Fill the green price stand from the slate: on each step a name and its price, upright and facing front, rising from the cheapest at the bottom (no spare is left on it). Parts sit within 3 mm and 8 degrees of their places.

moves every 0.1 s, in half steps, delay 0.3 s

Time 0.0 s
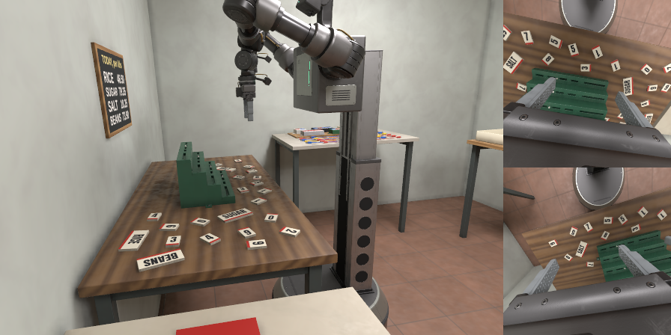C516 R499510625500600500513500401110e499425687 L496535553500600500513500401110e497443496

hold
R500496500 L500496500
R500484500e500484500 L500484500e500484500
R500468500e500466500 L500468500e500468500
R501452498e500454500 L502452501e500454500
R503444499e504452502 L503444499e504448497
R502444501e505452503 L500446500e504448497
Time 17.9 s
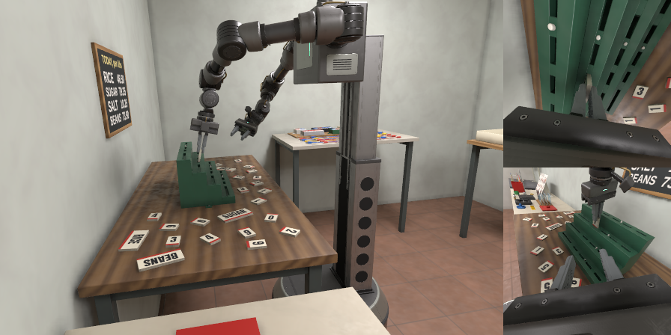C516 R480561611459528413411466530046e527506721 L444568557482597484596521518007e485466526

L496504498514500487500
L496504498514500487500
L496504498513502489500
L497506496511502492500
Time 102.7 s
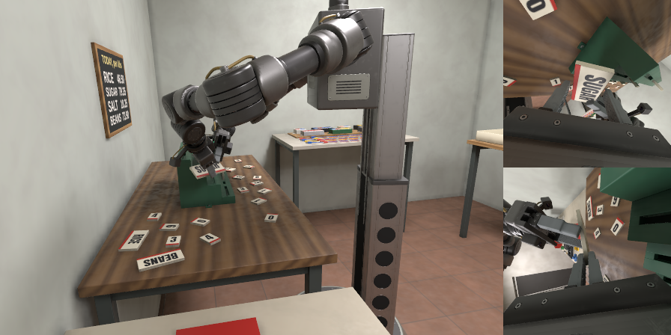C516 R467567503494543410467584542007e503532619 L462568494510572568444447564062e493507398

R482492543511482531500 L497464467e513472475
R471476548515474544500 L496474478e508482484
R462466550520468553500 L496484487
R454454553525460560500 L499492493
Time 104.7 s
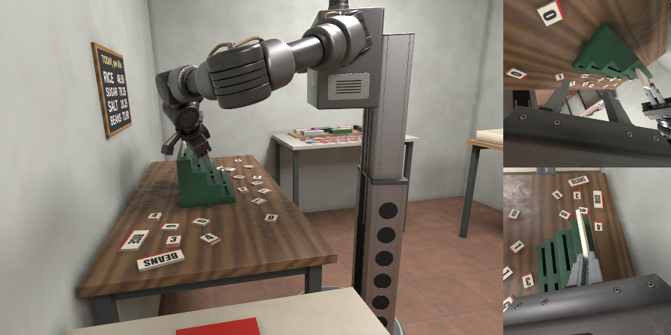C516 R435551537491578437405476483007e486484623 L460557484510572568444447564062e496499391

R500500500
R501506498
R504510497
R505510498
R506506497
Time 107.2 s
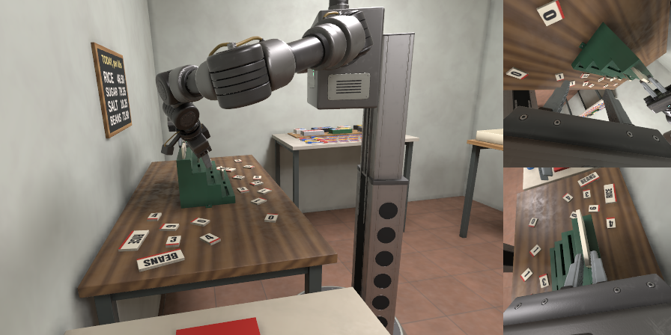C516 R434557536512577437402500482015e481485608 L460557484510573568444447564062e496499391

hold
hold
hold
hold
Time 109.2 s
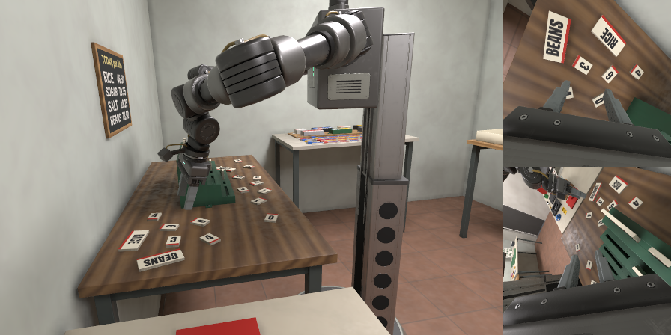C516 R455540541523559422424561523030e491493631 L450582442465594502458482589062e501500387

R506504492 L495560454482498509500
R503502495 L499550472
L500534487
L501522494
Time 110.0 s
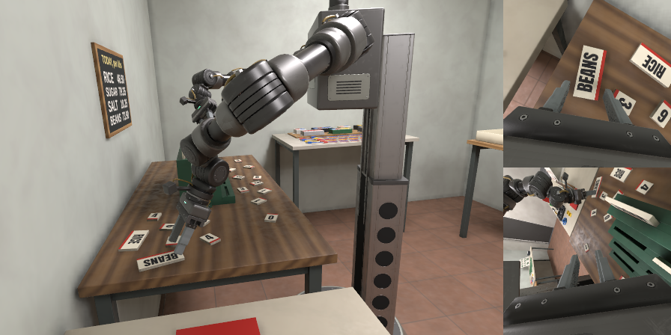C516 R458542539525556421431567526030e492497632 L448602425455587479457500590062e504509388

L502524505
L502528505
L502522501500500500481
hold
hold
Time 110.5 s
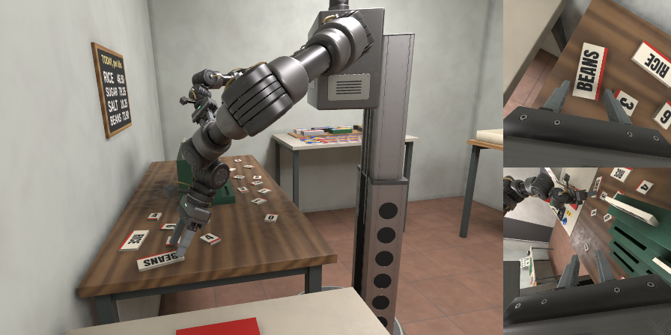C516 R458542539525556421431567526030e492497632 L448605426455587478456500590062e503511390

L500500500
L500498500
L499492502
L498480504
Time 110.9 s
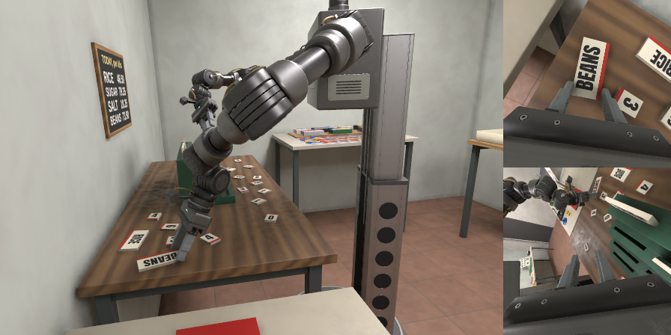C516 R458542539525556421431567526030e492497632 L448607426455587479456500590051e503512390

L498464508
L499448515500502500500
L499430533496512498500
L500420552496524495500e466460514
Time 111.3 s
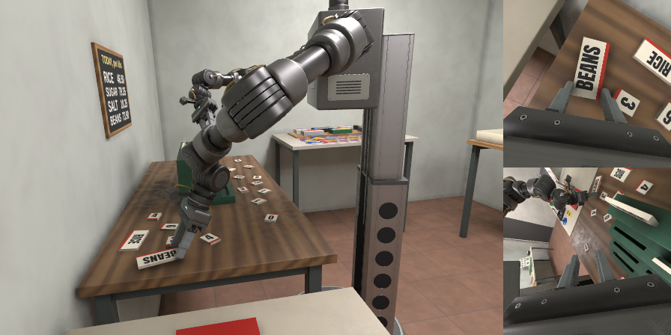C516 R458542539525556421431567526030e492497632 L448603426455587479457500590051e503511389

L500416574491548491500e460456520
L501420589488568489500
L502428596485582490500
L502436591486584493500
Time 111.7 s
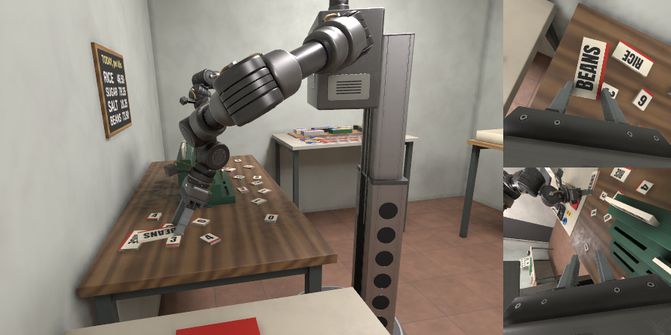C516 R458542539525556421431567526030e492497632 L448588436454587484473503596051e498504391

L502444587487586495500
L503448585488586501500
L504452583488584505500
L502452582488584510500e485478510
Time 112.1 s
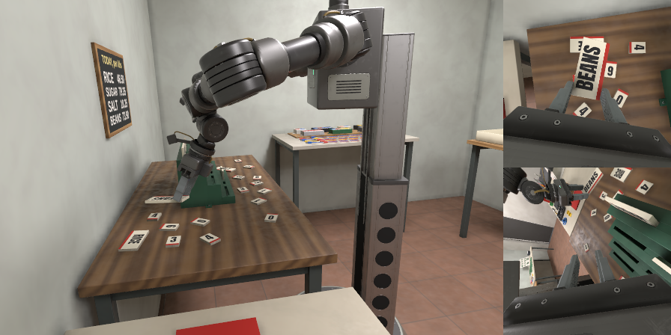C516 R458542539525556421431567526030e492497632 L448574455455589502532514594051e492497395

L504454583489586512500
L503456581489584517500
L505458581489584521500
L503458581490582524500
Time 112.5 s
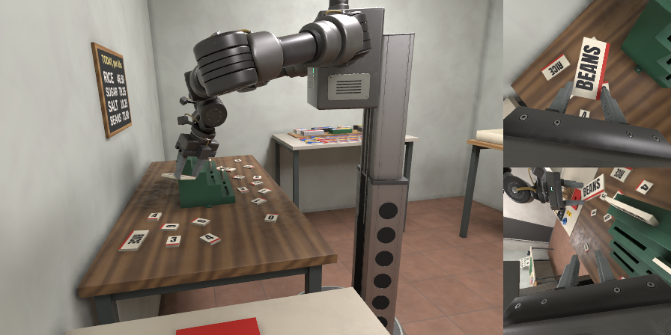C516 R458542539525556421431567526030e492497632 L449565472457588521578524558051e489493397

L503458581491580527500
L503460581491578529500
L506462580493576535500e487496516
L505462577495572536500
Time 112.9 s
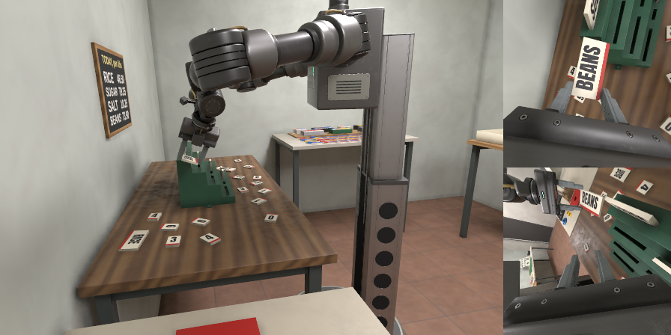C516 R458542539525556421431567526030e492497632 L450556488461583539591541504051e486492401

L505464573496564534500
L504468565497554532500
L504474556498542526500
L503478547499532520500
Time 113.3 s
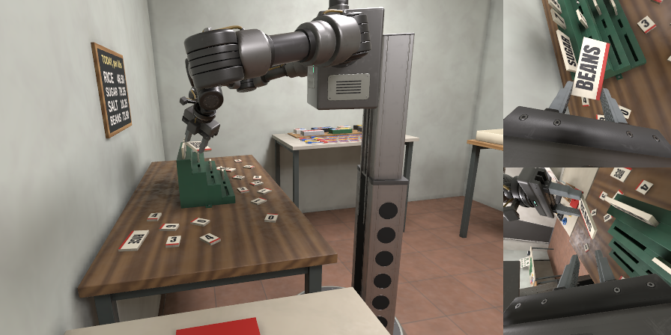C516 R458542539525556421431567526030e492497632 L451548504465576554569560460051e483491405

L500482534501518512500
L501488521502508505500
L502494510
hold
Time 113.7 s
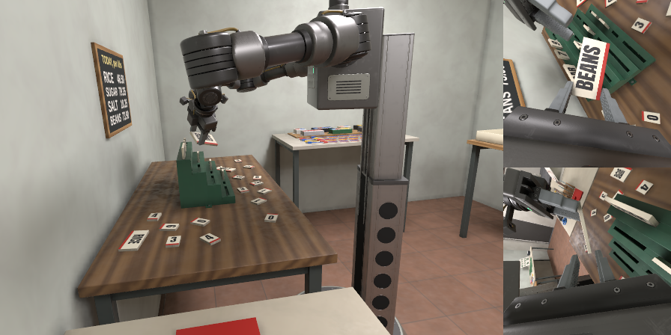C516 R458542539525556421431567526030e492497632 L451544514468572562548568445051e480491410

hold
hold
R504506493
R506512485501500498500
R508518477 L500500500
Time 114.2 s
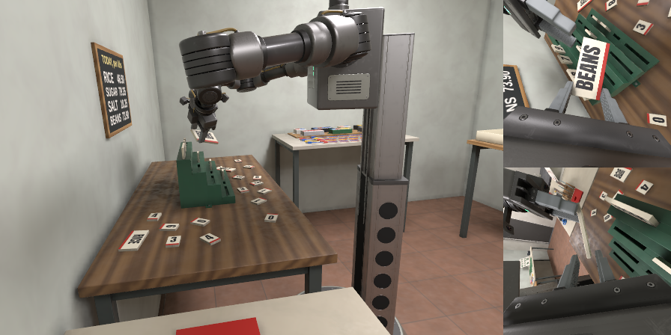C516 R458542539525556421431567526030e492497632 L452543516468572562547569445051e480491410

R507518474
R508516477
R507512483500500500470
hold
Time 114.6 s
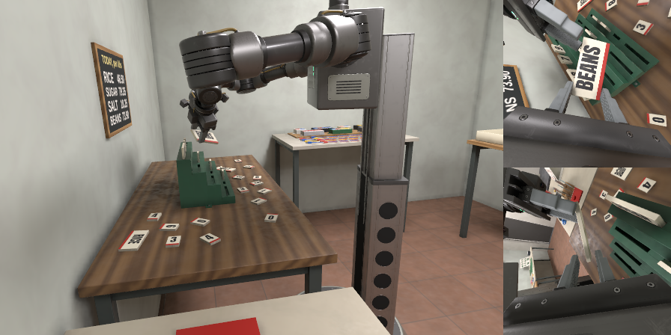C516 R460545535525556421431568526030e492499629 L451543516468572562547569445051e480491410

R501502498
hold
hold
hold
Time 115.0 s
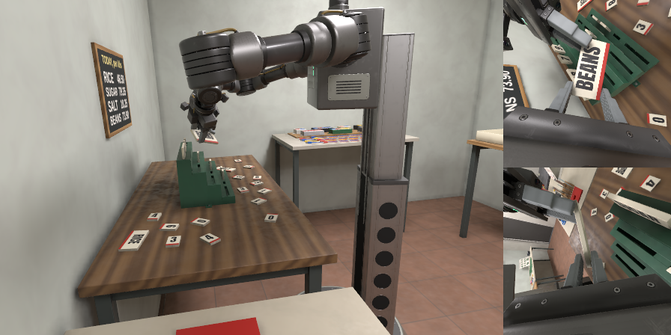C516 R460547533525556421431568526008e491501628 L452543516468572562547569445051e480491410

L500500500500500500511
hold
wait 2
L503498499
L505494496
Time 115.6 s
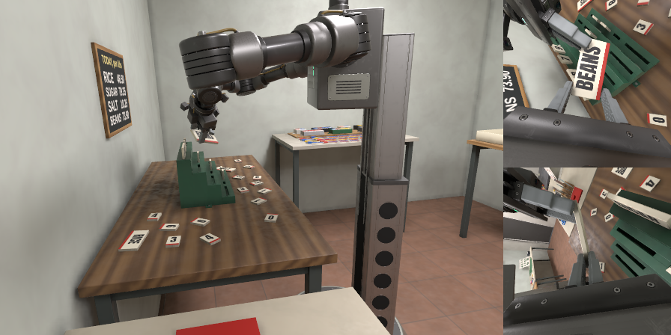C516 R460547533525556421431568526007e491501628 L451543516468572562547569445062e480491410

R500500500 L506486488
R498504504 L512474477
R494512508500498504500 L517464468
R489518512505494516500 L519460465
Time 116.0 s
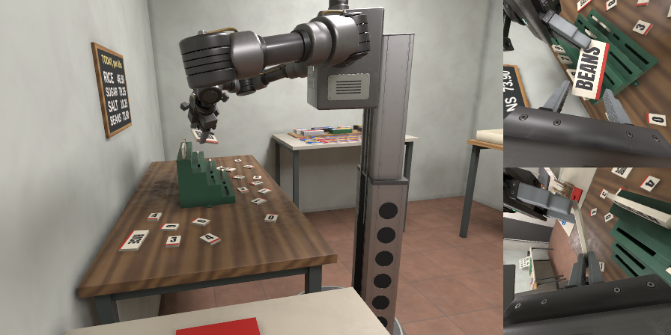C516 R460547533525556421431568526007e491501628 L452542515468571562547569445062e480490409

R485520515511490531500 L516464470
R481522515517484545500 L511474479
R479524514521478554500 L507484486499500502500
R480524512526474559500
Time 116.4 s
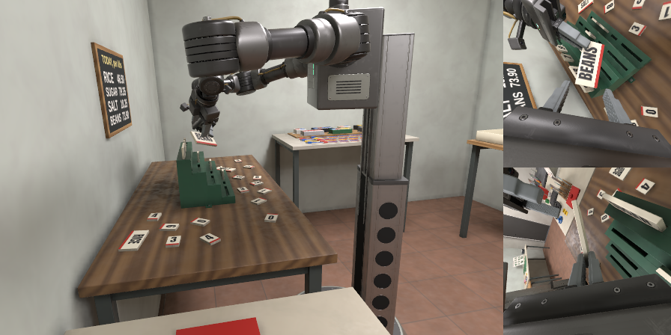C516 R458550535522562424423559526007e491499628 L455535508468571562547569445062e483485403

R480522512529470560500 L501498498
R479520509533466558500
R479520509535464554500
R480520508534466547500
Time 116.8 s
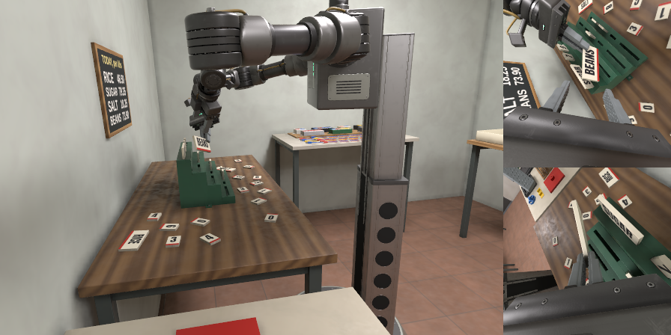C516 R454555538505579439403519517007e489492628 L456533506467571562546569445062e484483402

R483520507532470537500
R483522507528476528500
R487522504521482520500
R490520502511490513500
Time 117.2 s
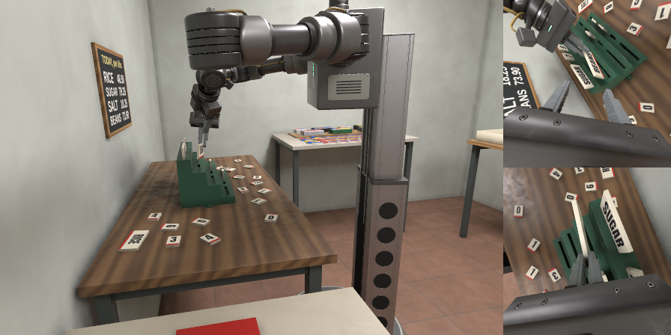C516 R450559539488591459402484493007e485485621 L456533506467571562546569445062e484483402

R493514501
R497510501
hold
hold
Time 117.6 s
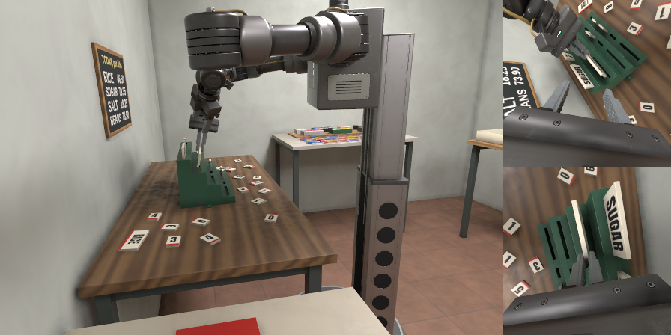C516 R447563540482593467405476482007e484485617 L456533506467571562546569445062e484483402

hold
R501500498
R502500496498500499500
R502502496
R501506498
R503510499
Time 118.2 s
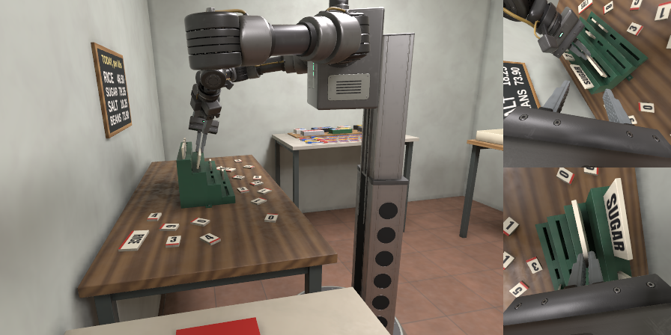C516 R447564540482593467405476483007e484485617 L456533506467571562546569445062e484483402

R505510496
R507508495
R505506494499500497500
R503504495501500494500
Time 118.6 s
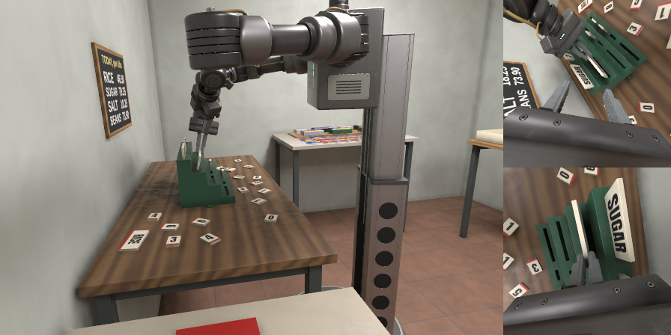C516 R448566539483593466404476483007e484487617 L456533506467571562546569445062e484483402

R498504495501498489500
R496504495501498485500
R496506495499500484500
R496506495499500484500
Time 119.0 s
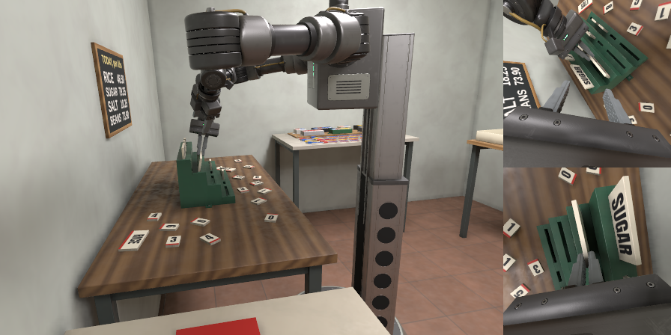C516 R448567539485593467404479483007e483487614 L456533507467572562546569445062e484483402

R497506496497500485500
R496506498497500485500
R496506498497500485500
R496506498498500487500
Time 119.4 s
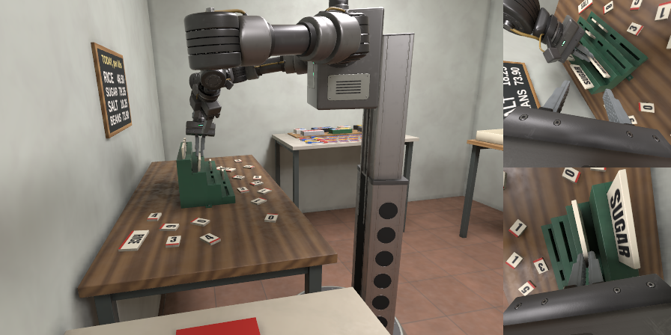C516 R447568538496595468402490482007e482487610 L456533507467572562546569445062e484483402

R498504499497500492510
R499502497497500496508
R501500498
R500500500500500500500
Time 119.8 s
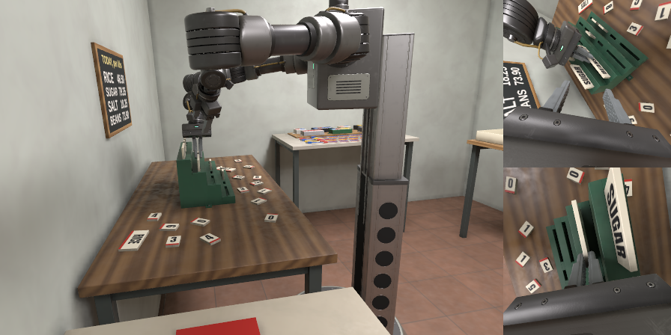C516 R446569539505594466402499482007e481487607 L456533506467572562546569445062e484483402

hold
hold
hold
hold
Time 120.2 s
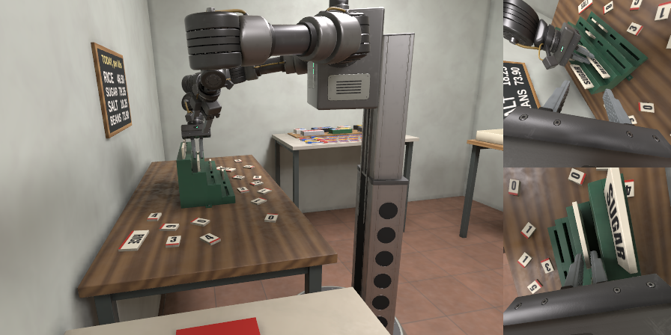C516 R446570538507594465402500482015e481488606 L456533506467571562546569445062e484483402

R502490501
R502478501
R502458501
R503442508501504498500
R503436538504524500500
R504446570509544500540
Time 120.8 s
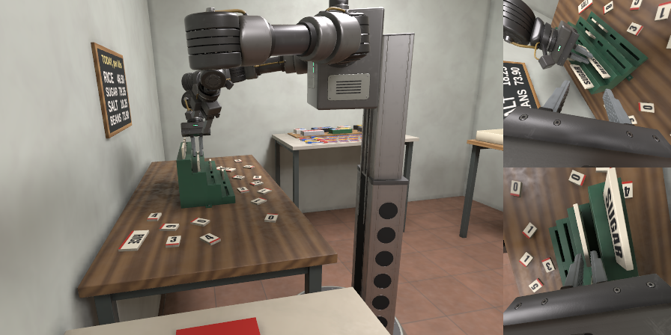C516 R446565538506594465402500482015e481485607 L456533506467571562546569445062e484483402

R505468598510560503540
R508494615510570503540
R513516622509576505540
R514524620507578504527
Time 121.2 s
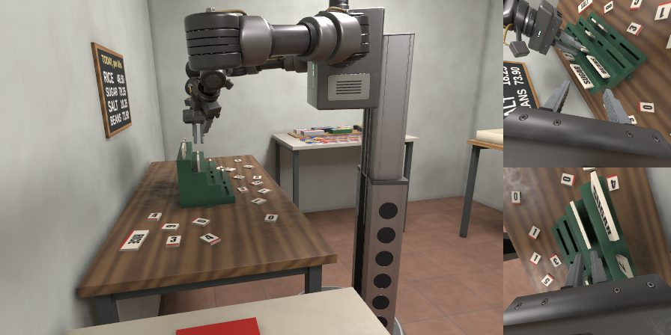C516 R447555550497595469400500509022e485479620 L456533506467571562546569445062e484483402

R518532618504578505500
R521538615502576505500
R527546616500576509500
R531548613500574509500e561524566
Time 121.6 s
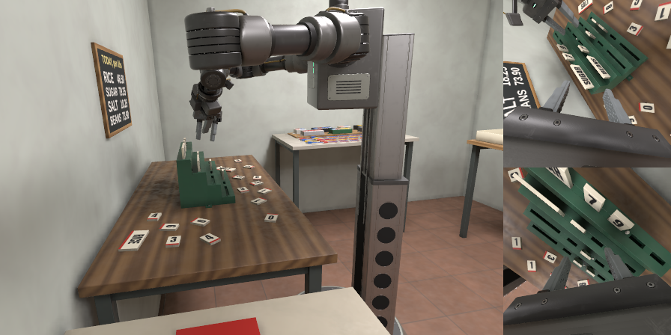C516 R449559575480596481420495559063e495483639 L456533506467571562546569445062e484483402

R534552612499574511500
R534554608496572512500
R538560604495570513500
R541564603494570515500
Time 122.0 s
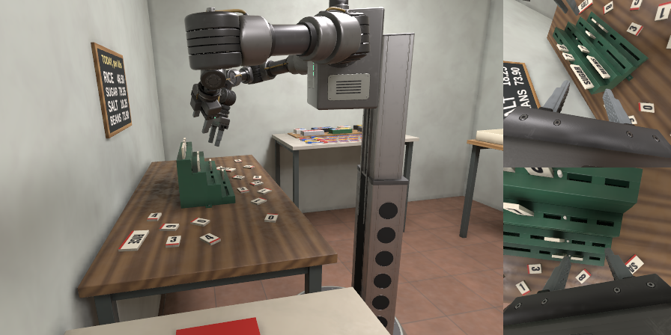C516 R455569599467594495462492592063e508489654 L456532507467571562546569445062e484483402

R540568596494568515500
R539572590496564516500
R532572573497554514500
R525572556496542512500
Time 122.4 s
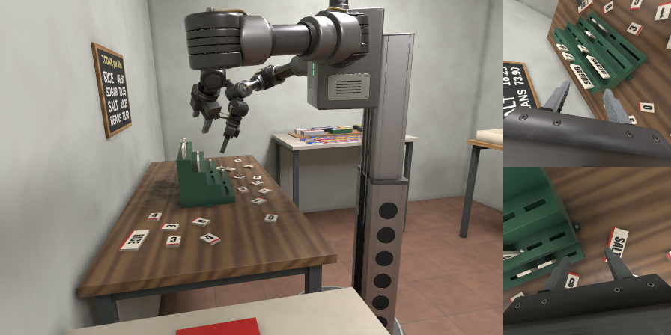C516 R464582620459591510512494599063e522497663 L456533506467571562546569445062e484483402

R514562534497528510500
R507550517499516506500e508522497
R502536505500508504500
R498522499
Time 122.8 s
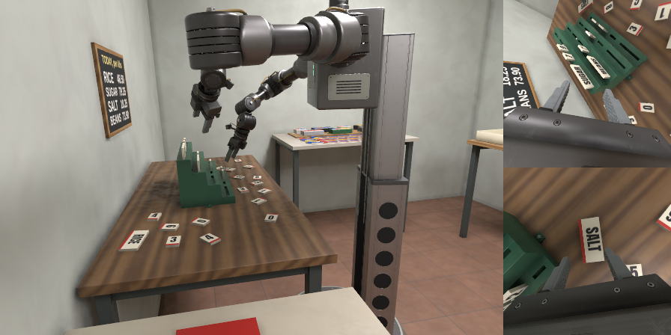C516 R469596632456587521543499590063e531505666 L456533506467571562546569445062e484483402

R499510497
hold
hold
hold
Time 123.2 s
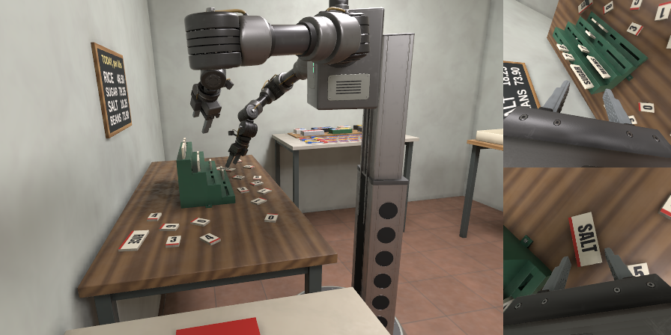C516 R469602633455586523546500589063e531508665 L456533506467571562546569445062e484483402

R500500500
R500508500
R499520502
R499528502
R500526500
R502518501500500500480
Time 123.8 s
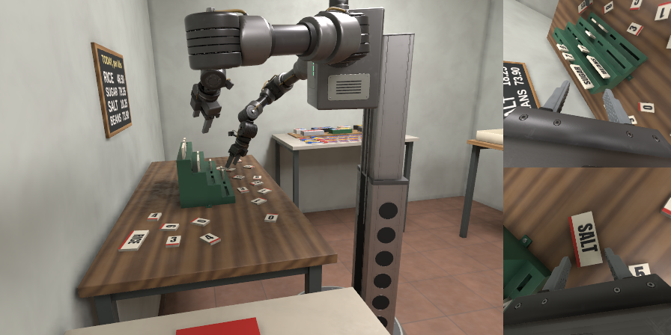C516 R469603633455587523546500589063e531508664 L456533506467571562546569445062e484483402

R500508500
hold
hold
hold
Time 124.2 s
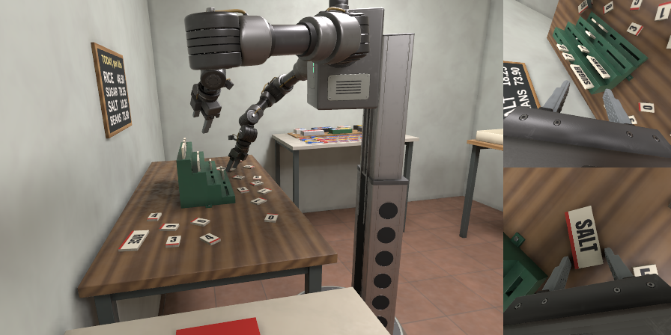C516 R469607633455587523546500589061e531510663 L456533506467571562546569445062e484483402

hold
R502494501
R504486502500500500490
R507468504
R512450504
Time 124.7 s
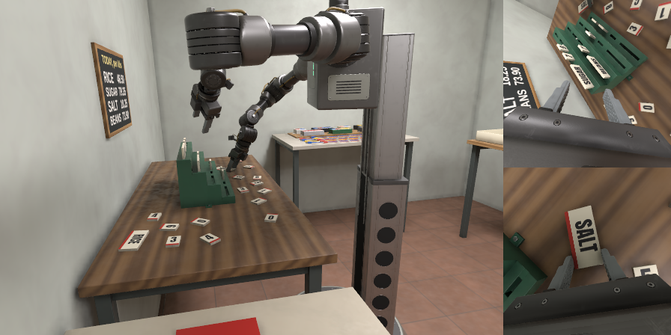C516 R469607633455587523546500589051e531510664 L456533506467571562546569445062e484483402

R515436490489510503500
R515430467472528510500
R513434450455544517500
R510448442445554519500
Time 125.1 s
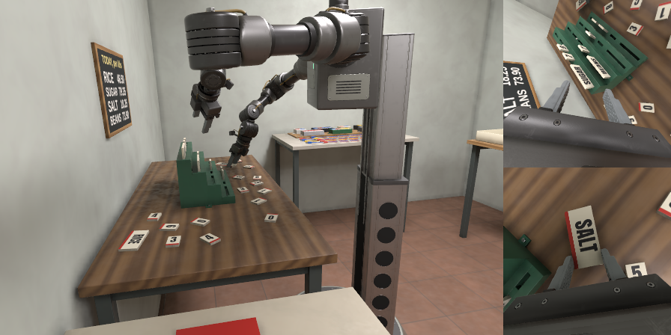C516 R471598633455587522548503588051e533506667 L456533507467571562546569445062e484483402

R508458437439558518500e527492514
R507464436434560515500e525490513
R506468437433560512500
R506470437430560509500
